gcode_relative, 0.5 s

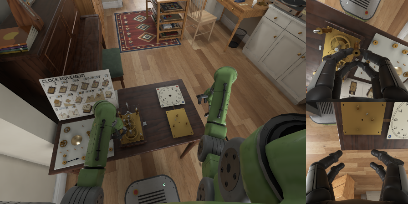R 432 -399 208, 0 0 -100, 100 0 0, 69, tips 18 -43 147, 18 42 147, -18 42 147, -18 -42 146. L 417 115 140, 0 -1 -100, -35 94 -1, 8, tips 18 11 146, 18 -14 146, -18 -5 146, -18 5 146. Base. Camera 103 -16 855, 55 -12 -82, -21 -98 0

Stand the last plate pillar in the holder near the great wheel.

T1 G91 G1 X0.0 Y0.0 Z0.0 A0.0 B0.0 C0.0 S69.8
T2 G91 G1 X-0.2 Y-0.6 Z-41.7 A0.0 B0.0 C0.0 S0.0
T2 M100 (index) -1.0 -0.1 0.1
